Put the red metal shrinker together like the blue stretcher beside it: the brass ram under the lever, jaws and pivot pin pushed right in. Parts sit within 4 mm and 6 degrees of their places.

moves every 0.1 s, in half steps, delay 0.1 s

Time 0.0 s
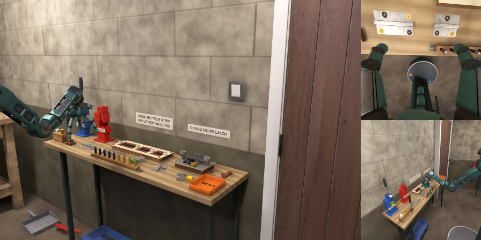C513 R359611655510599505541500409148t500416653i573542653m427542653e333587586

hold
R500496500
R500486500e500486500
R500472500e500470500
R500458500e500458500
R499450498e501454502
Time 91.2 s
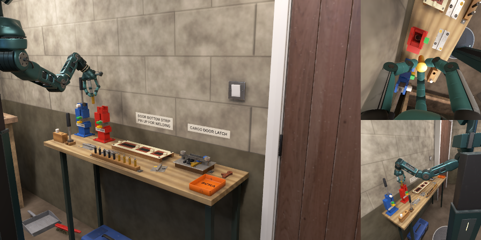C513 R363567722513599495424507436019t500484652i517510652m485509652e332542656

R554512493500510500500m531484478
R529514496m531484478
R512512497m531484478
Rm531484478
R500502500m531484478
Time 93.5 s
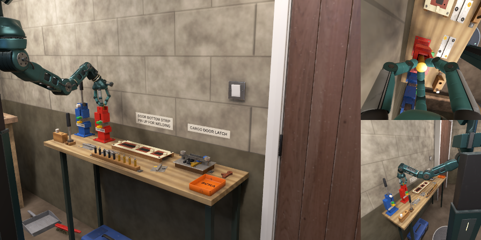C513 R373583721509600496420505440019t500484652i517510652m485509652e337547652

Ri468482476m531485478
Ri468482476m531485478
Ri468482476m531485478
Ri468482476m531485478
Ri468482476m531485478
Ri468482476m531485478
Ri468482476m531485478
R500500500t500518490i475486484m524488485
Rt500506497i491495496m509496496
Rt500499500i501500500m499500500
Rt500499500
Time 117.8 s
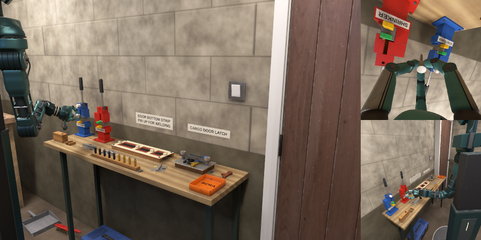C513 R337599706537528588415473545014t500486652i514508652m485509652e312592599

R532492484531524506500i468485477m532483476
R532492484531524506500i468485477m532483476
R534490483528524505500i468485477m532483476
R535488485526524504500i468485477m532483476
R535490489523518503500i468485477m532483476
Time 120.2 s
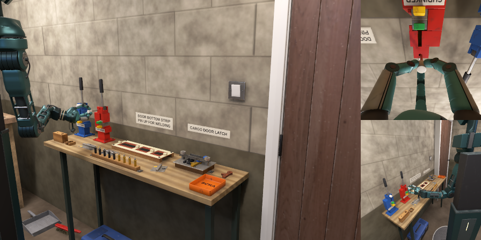C513 R357592701562499578432450553014t500486652i514508652m485509652e315592600

R510496509i468486477m532483476
R509500509i468486477m532483476
R509500509i468486477m532483476
R509500509i468486477m532483476
R508500512i468486477m532483476
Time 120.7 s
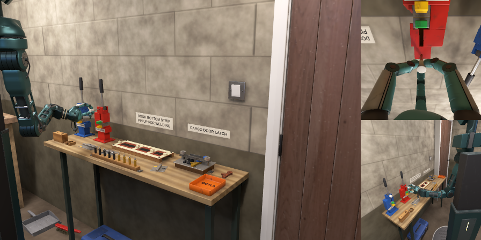C513 R359592703562499578432450553014t500487652i514508652m485509652e315591601

R508498514i468486477m532483476
R509500511i468486477m532483476
R509500511i468486477m532483475
Ri468486477m532483475
Ri468486477m532484476
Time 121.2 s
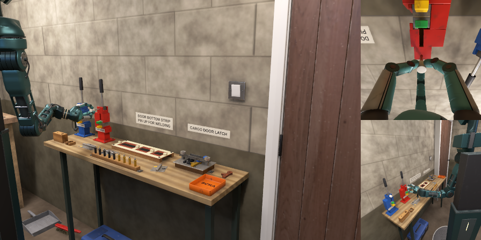C513 R360591704562499578432450553014t500487652i514508652m485509651e315591603

R505500506i468486477m532484476
Ri468486477m532484476
Ri468486477m532484476
Ri468486477m532484476
Ri468486477m532484476
Ri468486477m532484476
R506500508i467486477m532484476
R509500511i467486477m532484476
R514500518i467486477m532484476
R517500523i467486477m532484476
R518500525i467486477m532484476
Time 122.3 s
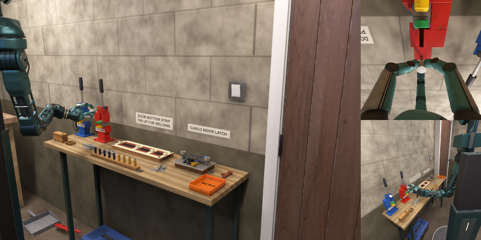C513 R361592705562499578432450553014t500487652i514508652m485509651e316590604

R520498526i467486477m532484476
R520500526i467486477m532484476
R520500524i467486477m532484476
R520498524i467486477m532484476
R517498523i467486477m532484476
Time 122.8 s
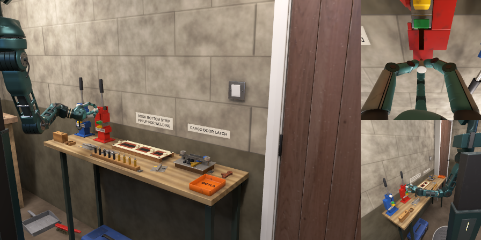C513 R364592709562499578432450553014t500487652i514508652m485509651e317589608

R516500521t499522487i467486477m532484476
R515498519i467486477m532484476
R515498519i467486477m532484476
R514500518i467486477m532484476
R512500517i467486477m532484476
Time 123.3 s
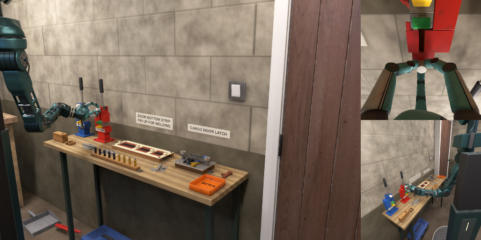C513 R367591712562499578432450553014t500487652i514508652m485509651e317588611

Ri467487477m532484476
R511498515i467487477m532484476
Ri467487477m532484476
Ri467487477m532484476
Ri467487477m532484476
Ri467487477m532484476
Ri467487477m532484476
Ri467487477m532484476
Ri467487477m532484476
Ri467487477m532484476
R508500512i467487477m532484476
R506500508i467487477m532484476
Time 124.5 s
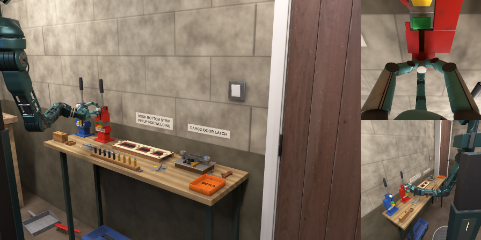C513 R367591712562499578432450554014t500487652i514508652m485509651e317588611

R505500506t499522487i467487477m532484476
R502500504t500517491i475489484m526488483
Rt500506498i490496496m510495496
Rt500499500i501500500m500500501
Rt500499500m499500500
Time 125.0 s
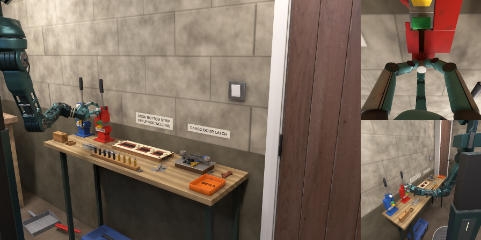C513 R367591712562499578432450553017t500485652i515509652m484509652e317588611

Rt500498499i501501499m499501499
Rt500498499i501501499m499501499
Rt500493500i504503500m496503500
Rt500489500i508505500m492505500
Rt500489501i508504501m494504501
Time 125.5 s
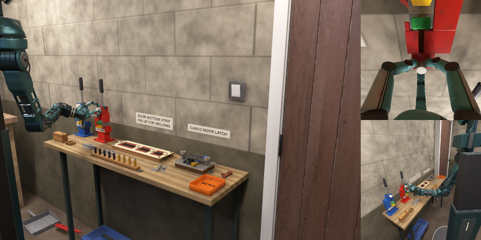C513 R367592713562499578432450553029t500478652i519511652m479512652e317588611

Rt500494501i504502501m498501501
R500500500t500499501
R495500494t500502500
R489500485
R478500470
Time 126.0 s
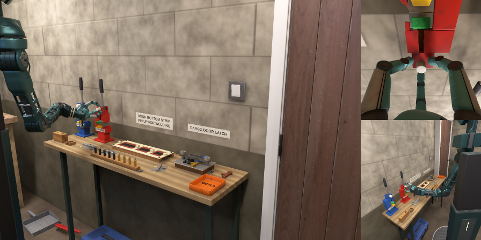C513 R366591712562499578432450553036t500473652i523513653m477513653e317588610

R468500457
R459498446
R454498442502500499500
R458500444
R464500453
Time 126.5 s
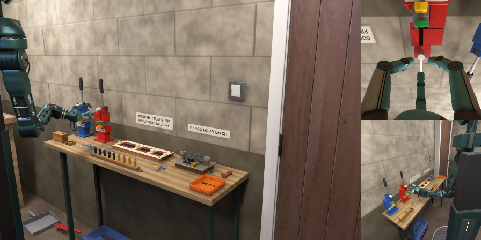C513 R356591698562499578432450553036t500474652i523513653m477513653e314592597

R475500468
R485500481
R493500490
hold
hold
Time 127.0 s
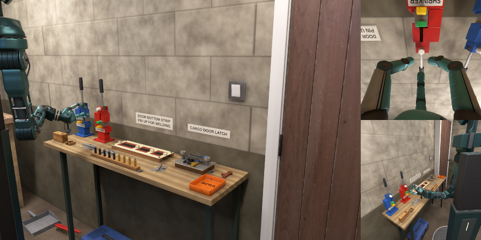C513 R352591693562499578432450553036t500474652i523513653m477513653e314593593

hold
hold
hold
hold
hold
